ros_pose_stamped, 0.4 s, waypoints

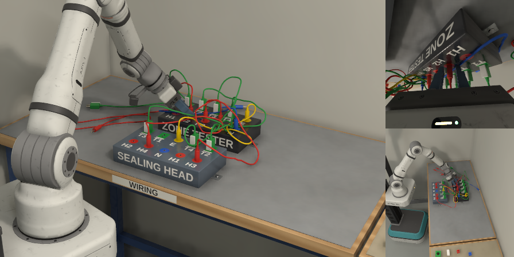R 640 154 68, 58 -35 -73, 51 86 -1, 26. Base. Camera -534 -1001 805, 65 63 -43, 70 -71 2
pose: {position: {x: 0.6400, y: 0.1536, z: 0.0684}, orientation: {x: 0.246, y: 0.898, z: -0.100, w: 0.351}}
gripper: {position: 0.0258}
base: {forward: 0.0000, left: 0.0000, turn_left: 0.000}

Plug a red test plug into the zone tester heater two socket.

pose: {position: {x: 0.6354, y: 0.1562, z: 0.0771}, orientation: {x: 0.246, y: 0.898, z: -0.100, w: 0.351}}
base: {forward: -0.0003, left: 0.0000, turn_left: 0.000}
